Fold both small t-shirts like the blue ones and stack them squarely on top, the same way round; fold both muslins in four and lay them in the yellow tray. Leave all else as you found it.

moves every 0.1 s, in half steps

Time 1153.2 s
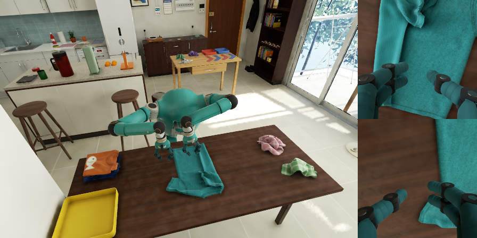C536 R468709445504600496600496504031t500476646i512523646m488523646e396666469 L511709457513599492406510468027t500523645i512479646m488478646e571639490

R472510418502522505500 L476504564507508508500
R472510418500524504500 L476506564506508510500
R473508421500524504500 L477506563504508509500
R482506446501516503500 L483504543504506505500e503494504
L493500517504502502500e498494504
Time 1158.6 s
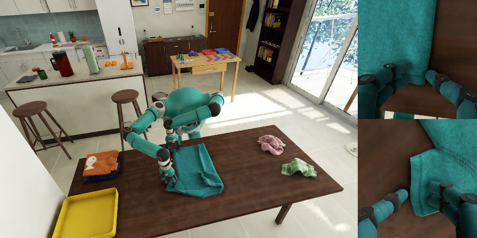C536 R476731417507600497592492461026t500477645i512520646m488521647e416679468 L480732487508600502402508480022t500520645i512481647m488480646e547651490

R506510497t500505500i500495500m500495500 L505500498t500496500i500505500m500504500
R506510497i500495500m500495500 L505500498i500505500m500504500
R506510497t500506500m500495500 L504500500t500496500i500505500m500504500
R508510498t500505500i500495500m500495500 L504502500t500496500i500505500m500504500
R508510498t500505500i500495500m500495500 Li500505500m500504500
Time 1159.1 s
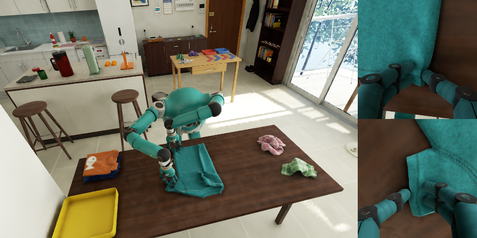C536 R477731417507600497592492461016t500481646i512514646m488514647e417679467 L481732488508600502402509480011t500515645i512488647m488486646e548651489

R506510497t500505500i500495500m500495500 L504500500t500496501i500505500m500504501
R506510497t500505500i500495500m500495500 L504500500t500496501i500505500m500504501
R508510498t500505500i500495500m500495500 L504500500t500496500i500506500m500505500
R508510498t500505500i500495500m500495500 L504502500t500494500i500506500m500506500
Rt500505500i500495500m500495500 Lt500494500i500506500m500506500
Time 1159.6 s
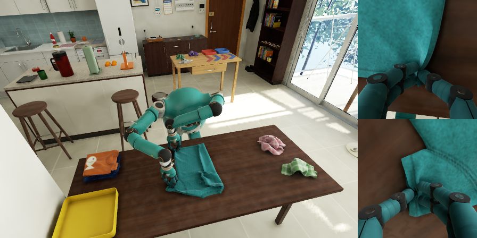C536 R478731416508600496592492461003t500487645i512507647m488508647e418679466 L483732488508600502402508480000t500509646i512494647m488491647e549650489

Rt500505500i500495500m500495500 L501502498i500506500m500506500
R503508499t500505500i500495500m500494500 Lt500498499i500505499m500507499
Rt500505500i500495500m500495500 Lt500495498i500505498m500505498
R500510500t500506500 Lt500489496i500509496m500508497
Rt500503499i500498499m500497499 Lt500485494i500511495m500510495
Rt500508496i500494497m500493497 Lt500485493i500512494m500511495
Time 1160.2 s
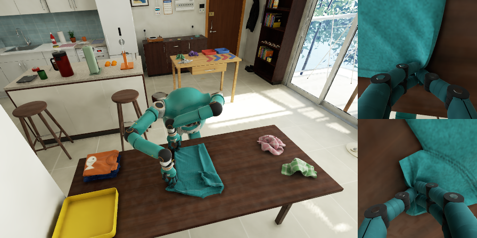C536 R479731416508600496592491461000t500491647i512503648m488504648e418679466 L483732488508600502402509480000t500508647i512496648m488494648e549650489

Rt500512494i500490495m500489495
Rt500514493i500489495m500488494
Rt500513494m500489495
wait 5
R504496502502496508500 L503496499499500506500
R510482503503492515500 L504490500499500513500
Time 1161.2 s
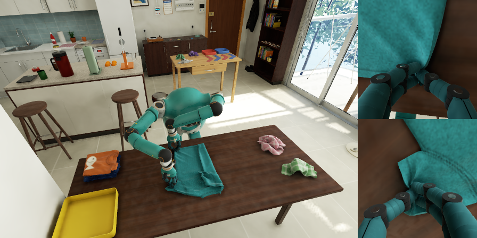C536 R479731416506600497592493462000t500493646i512498645m488503647e419679466 L483732488507600502402507480000t500508647i512496648m488494648e550650489

R517470502502490517500 L507486499499500518500
R519464503500488516500 L504484500499498518500
R517466502502488517500e542472486 L504484502499498518500
R517468502502488517500 L504486500500500516500
R523468504499486513500 L509488500500500516500
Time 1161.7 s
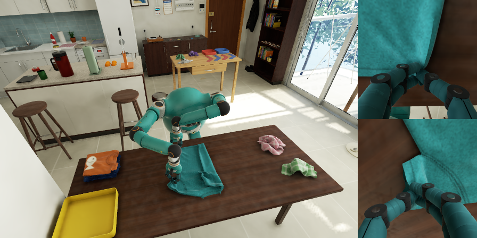C536 R483722417491600498596508472000t500493645i512497645m488503647e429673462 L484728488491600501403491479000t500508647i512496648m488494648e562648488

R528470506498484512500 L511488501500500516500
R532470508496482511500 L511488504501500514500
R533470507496480511500e534472496 L511488504501500514500
R531470506497480510500e534462496 L512490502501498514500
R533472507497480510500e535466499 L513490501501498514500
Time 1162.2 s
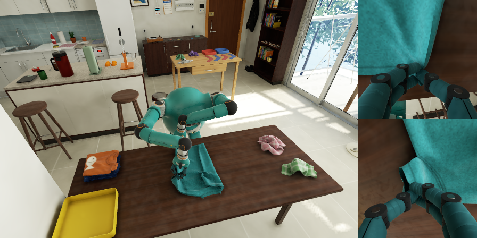C536 R491714418482598492598517488000t500493645i512497645m488503647e439666461 L486724488477597501405477479000t500508647i512496648m488495648e573648488

R535480508498480512500e539474499 L515494501499500515500
R541482509497480514500e545468502 L517494502498500517500
R543488510497478514500e547476501 L518498505499498518500e548504508
R543490510495478513500e546474503 L516496504499498518500
R543490510495480513500e547472505 L517496502498498517500
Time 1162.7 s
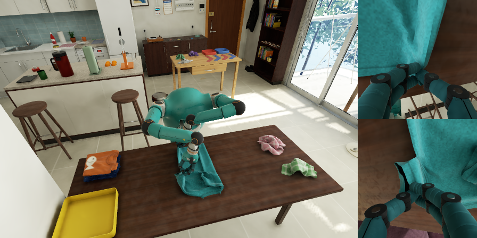C536 R501710421472595484595529506000t500493645i512497645m488502647e450659461 L490723489462592500410463478000t500508647i512496648m488495648e586650490

R543490510497480514500e552478506 L519498503499498515500
R543498510497482514500e551482507 L516502504499500515500
R543508510497484514500e555488508 L516506504499500515500
R541510509497486514500e555496508 L516506504499498515500
R542510511497486514500e557498509 L517506502499498515500
